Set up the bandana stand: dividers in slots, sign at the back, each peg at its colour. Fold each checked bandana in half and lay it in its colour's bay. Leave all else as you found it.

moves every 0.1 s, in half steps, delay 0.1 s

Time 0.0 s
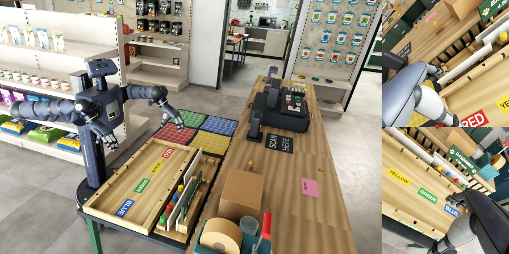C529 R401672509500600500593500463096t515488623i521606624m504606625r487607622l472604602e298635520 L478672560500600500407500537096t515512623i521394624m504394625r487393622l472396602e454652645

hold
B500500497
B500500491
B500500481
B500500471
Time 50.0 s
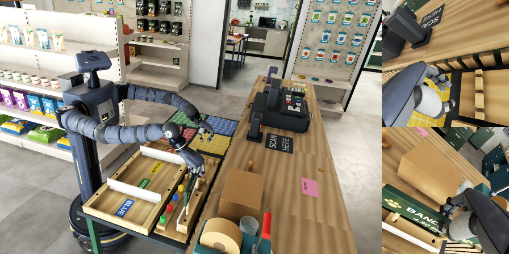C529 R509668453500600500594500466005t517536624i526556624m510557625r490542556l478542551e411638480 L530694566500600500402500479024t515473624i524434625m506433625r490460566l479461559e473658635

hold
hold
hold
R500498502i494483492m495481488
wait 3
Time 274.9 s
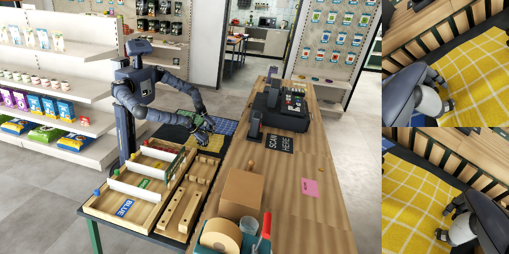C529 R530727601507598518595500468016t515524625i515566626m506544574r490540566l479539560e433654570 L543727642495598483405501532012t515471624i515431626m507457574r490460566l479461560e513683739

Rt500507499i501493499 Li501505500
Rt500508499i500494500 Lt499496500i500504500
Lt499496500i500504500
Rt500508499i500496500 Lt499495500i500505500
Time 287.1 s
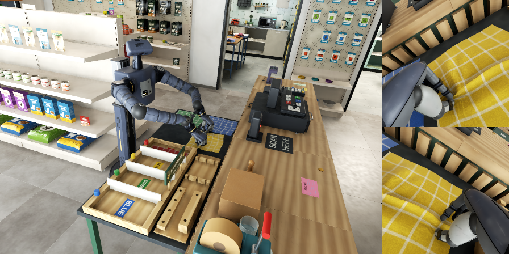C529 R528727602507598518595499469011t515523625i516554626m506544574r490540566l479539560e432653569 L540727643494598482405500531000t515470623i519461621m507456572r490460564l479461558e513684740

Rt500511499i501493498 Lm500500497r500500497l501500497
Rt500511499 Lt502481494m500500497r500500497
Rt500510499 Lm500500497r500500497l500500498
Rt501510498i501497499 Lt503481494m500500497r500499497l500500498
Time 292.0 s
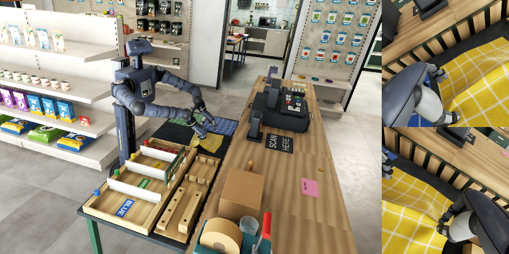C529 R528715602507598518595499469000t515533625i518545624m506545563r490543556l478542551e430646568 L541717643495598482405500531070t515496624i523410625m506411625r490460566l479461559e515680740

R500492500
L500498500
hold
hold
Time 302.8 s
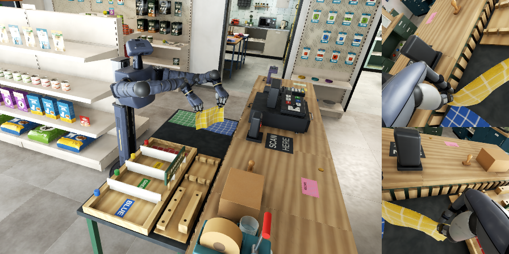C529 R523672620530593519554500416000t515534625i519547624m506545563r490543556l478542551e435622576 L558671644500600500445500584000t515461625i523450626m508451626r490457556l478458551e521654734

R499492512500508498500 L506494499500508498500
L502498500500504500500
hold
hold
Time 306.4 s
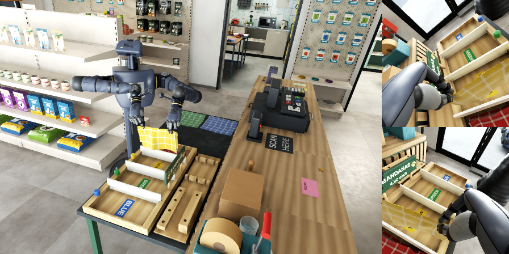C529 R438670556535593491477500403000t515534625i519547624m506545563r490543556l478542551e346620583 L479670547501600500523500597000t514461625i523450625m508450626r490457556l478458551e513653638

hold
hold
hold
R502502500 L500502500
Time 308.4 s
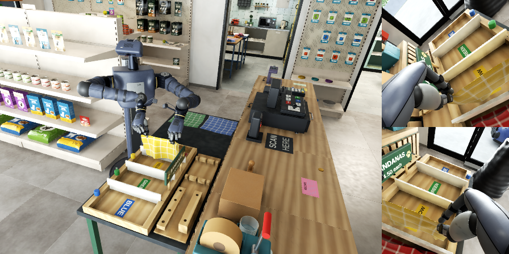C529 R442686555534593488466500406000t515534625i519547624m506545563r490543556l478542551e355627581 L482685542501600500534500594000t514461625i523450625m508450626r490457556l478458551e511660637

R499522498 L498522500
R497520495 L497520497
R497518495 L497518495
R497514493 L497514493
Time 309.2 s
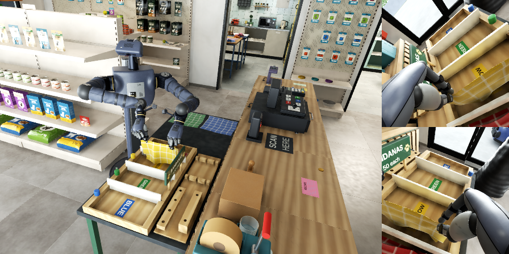C529 R441693553535593488467500406000t515534625i519547624m506545563r490543556l478542551e355631580 L481693540501600500534500594000t514461625i523450625m508450626r490457556l478458551e510664636

R500512502 L501514502
R501514506 L503512505
R503514507 L503512507
R503514507 L501514506
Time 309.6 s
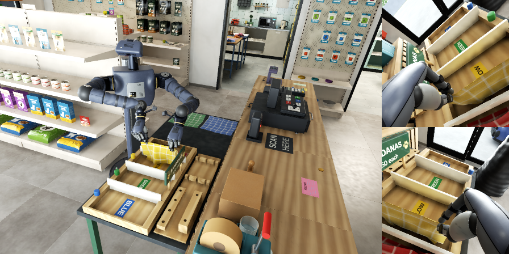C529 R441696554534593487466500406000t515534625i519547624m506545563r490543556l478542551e355633580 L481696540501600500534500594000t514461625i523450625m508450626r490457556l478458551e510665637

R503514507 L501514506
R501512506e504498501 L503512507
R501510504 L503510505
R501506504 L501506504
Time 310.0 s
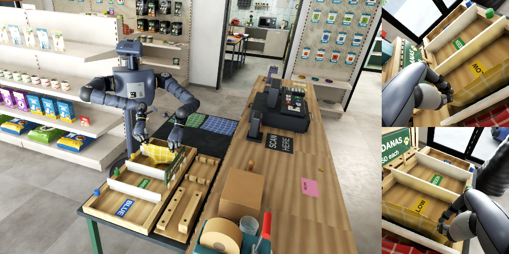C529 R442699555534593487466500406000t515534625i519547624m506545563r490543556l478542551e356634580 L482699541501600500534500594000t514461625i523450625m508450626r490457556l478458551e511667638

L501504502
R500502502
hold
hold
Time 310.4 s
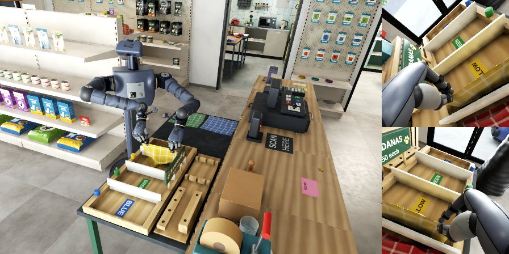C529 R442700556534593487466500406000t515534625i519547624m506545563r490543556l478542551e357634580 L482699542501600500534500594000t514461625i523450625m508450626r490457556l478458551e511668639

hold
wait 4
R500496500 L500496502e504490501
R500492502 L499492504
R501486504 L501486504
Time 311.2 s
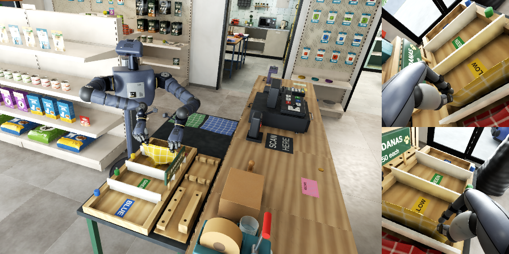C529 R442699555534593487466500406000t515534625i519547624m506545563r490543556l478542551e357634580 L482699542501600500534500594000t514461625i523450625m508450626r490457556l478458551e511667639

R501484506 L503484505
R503478507 L503478505
R503476507 L503476507
R503474507 L502474509
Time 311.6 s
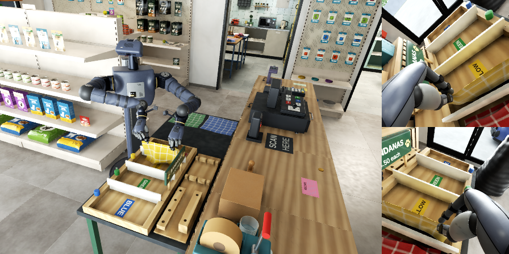C529 R442695557534593487466500406000t515534625i519547624m506545563r490543556l478542551e357632580 L482695543501600500534500594000t514461625i523450625m508450626r490457556l478458551e512665640

R502474509 L502472509
R502476509 L504474507
R504480509 L504478509
R504484509 L504484511
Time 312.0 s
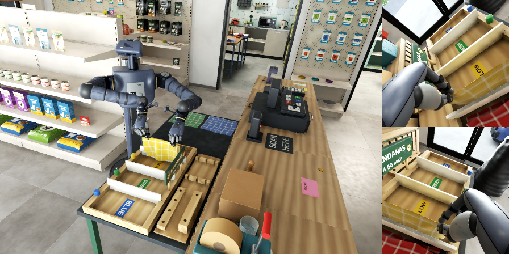C529 R443690558534593487466500406000t515534625i519547624m506545563r490543556l478542551e357630581 L483690545501600500533500594000t514461625i523450625m508450626r490457556l478458551e514663640

R504488511 L504490511
R504492511 L504494511
R504498511 L504498509
R503504507 L503504505
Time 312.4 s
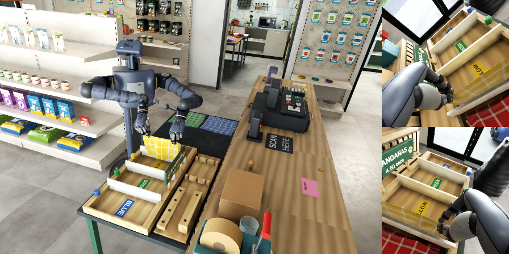C529 R444688560534593487466500406000t515534625i519547624m506545563r490543556l478542551e357629581 L484688547501600499534500594000t514461625i523450625m508450626r490457556l478458551e515663642

R501508502 L500508502
R499510496 L497510497
R496510493 L496510493
R494510490 L496510489
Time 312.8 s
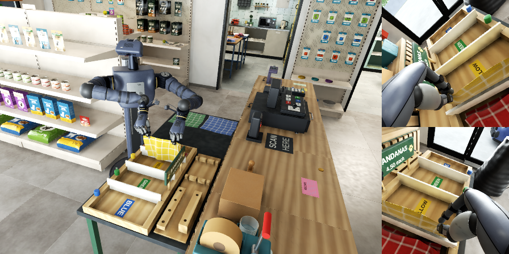C529 R444690560534593487466500406000t515534625i519547624m506545563r490543556l478542551e358629581 L484689547501600500534500594000t514461625i523450625m508450626r490457556l478458551e516663642

R495508486 L495510486
R493508484e494496501 L495508486
R493508484e492496500 L493506484
R493504484 L493504484
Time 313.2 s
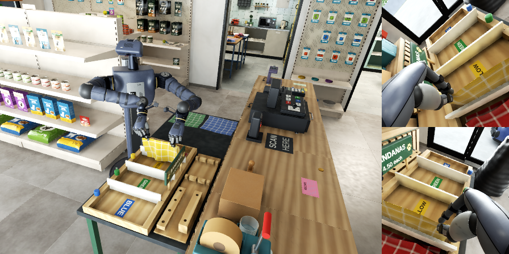C529 R443692558534593488466500406000t515534625i519547624m506545563r490543556l478542551e357630581 L483692544501600500534500594000t514461625i523450625m508450626r490457556l478458551e514664640

R493502484 L494504482
R494502482 L494502482
R494504482 L493502484
R492502484 L493502484
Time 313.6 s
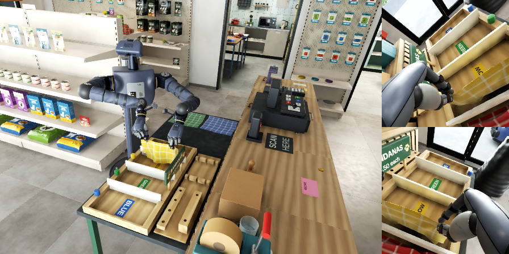C529 R442692554534593487466500406000t515534625i519547624m506545563r490543556l478542551e355631581 L481692540501600500534500594000t514461625i523450625m508450626r490457556l478458551e511664637

R493502484 L492502484
R493502484 L494502482
R493502484 L493502484
R493502484 L495500485
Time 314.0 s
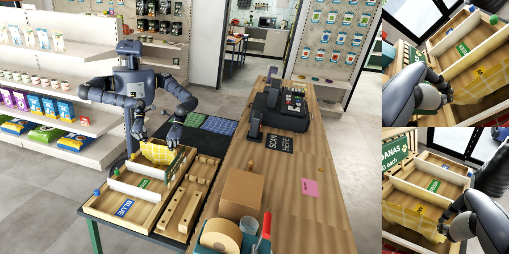C529 R440693550534593488466500406000t515534625i519547624m506545563r490543556l478542551e354631580 L480693537501600500534500594000t514461625i523450625m508450626r490457556l478458551e507663634

R495502486 L497500487
R496500491 L496500491
R497500495 L497500495
L499500498
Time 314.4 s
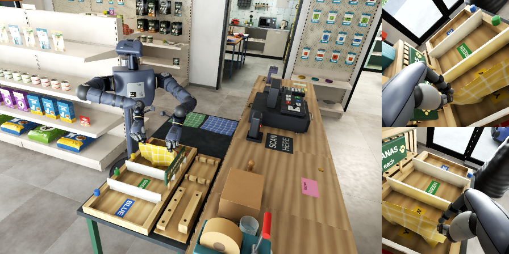C529 R439693548534593488466500406000t515534625i519547624m506545563r490543556l478542551e353632580 L479693534501600500534500594000t514461625i523450625m508450626r490457556l478458551e505662632

hold
hold
hold
R501496504 L501498504
R502494509 L504494509
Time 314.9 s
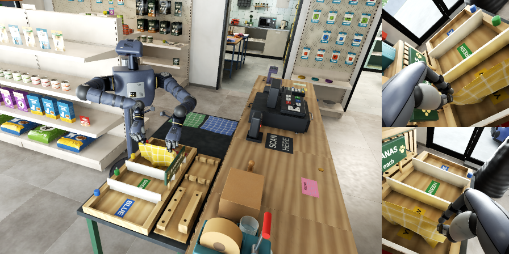C529 R439694548534593487466500406000t515534625i519547624m506545563r490543556l478542551e353632580 L479693534501600500534500594000t514461625i523450625m508450626r490457556l478458551e504662632

R505490514 L507490514
R508488520 L508488520
R509488525 L509488525
R510488527 L510488527
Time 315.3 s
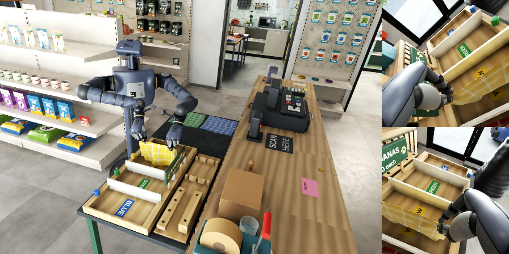C529 R440692550534593487466500406000t515534625i519547624m506545563r490543556l478542551e353631580 L480691537501600500534500594000t514461625i523450625m508450626r490457556l478458551e507662634

R510490527 L510490527
R510494527e514488503 L510494527
R510496527 L510498527
R510498527 L510498527
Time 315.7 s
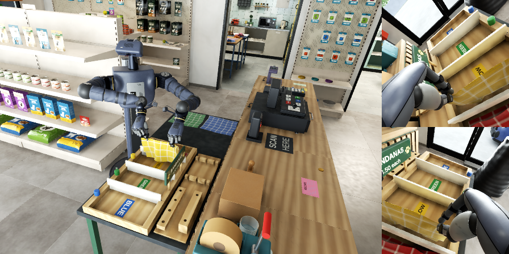C529 R442690556534593487466500406000t515534625i519547624m506545563r490543556l478542551e356630581 L482689542502600499534500594000t514461625i523450625m508450626r490457556l478458551e512663638

R508500527 L510500527
R508500527 L508500527
R509502525 L509502523
R508504520 L508504520
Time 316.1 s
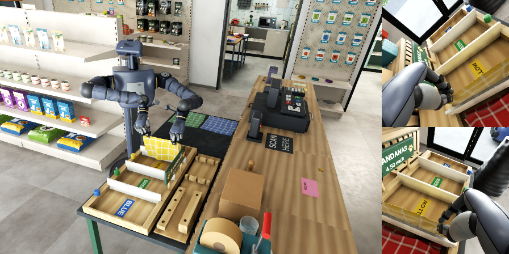C529 R444690562534593487466500406000t515534625i519547624m506545563r490543556l478542551e358629581 L484689548502600499534500594000t514461625i523450625m508450626r490457556l478458551e516664643

R505508514 L505508515
R504512511 L502510509
R501514506 L501512504e506500508
R500516502 L501516502
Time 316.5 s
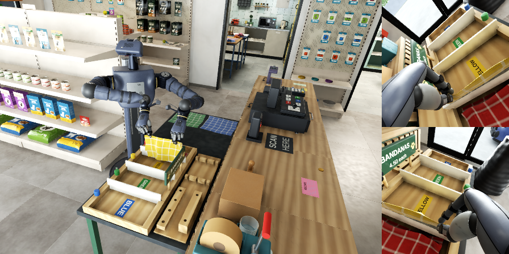C529 R446691565534593487466500406000t515534625i519547624m506545563r490543556l478542551e361630581 L485691551501600499534500594000t514461625i523450625m508450626r490457556l478458551e518666646

R500516500 L500516500
R499514498 L499514498
R497512493 L497512493
R495510488 L496510489
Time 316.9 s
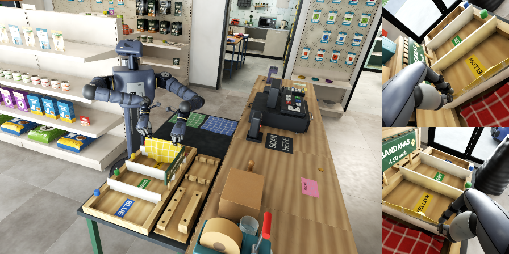C529 R446695565534593487466500406000t515534625i519547624m506545563r490543556l478542551e361632581 L485694551501600500534500594000t514461625i523450625m508450626r490457556l478458551e519666647

R493506486 L493508486
R494504482 L493504484
R494502482e492496500 L492502482
R492502480 L492502480
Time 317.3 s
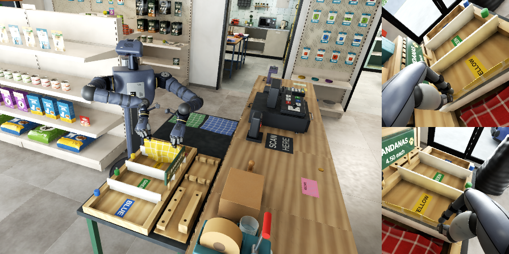C529 R445696562534593487466500406000t515534625i519547624m506545563r490543556l478542551e360633581 L484696549501600500534500594000t514461625i523450625m508450626r490457556l478458551e517667644

R491500479 L492502480
R491500477 L491500477
R491500477 L491498477
R491500477 L491498477
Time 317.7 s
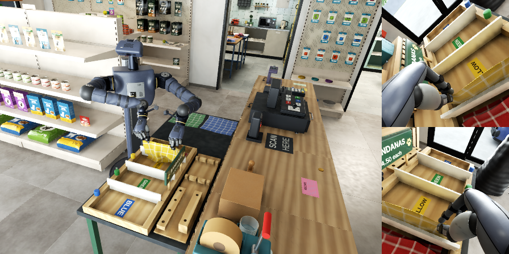C529 R443696558534593488466500406000t515534625i519547624m506545563r490543556l478542551e357633580 L483696544501600500534500594000t514461625i523450625m508450626r490457556l478458551e513666641

R491500479 L493500478
R491500479 L491502477
R491500477 L492500480
R493500478 L492500480
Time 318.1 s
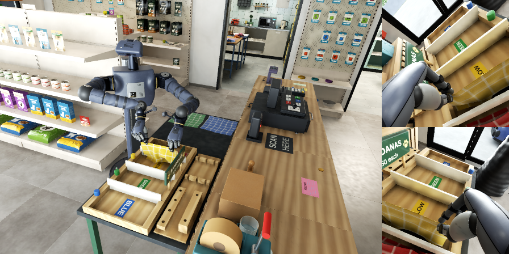C529 R441697553534593487466500406000t515534625i519547624m506545563r490543556l478542551e355633580 L481696539501600500534500594000t514461625i523450625m508450626r490457556l478458551e509665637

R492500480 L493500478
R491500479 L491500477
R492502480e494494501 L492500480
R493502484e496492501 L493500484
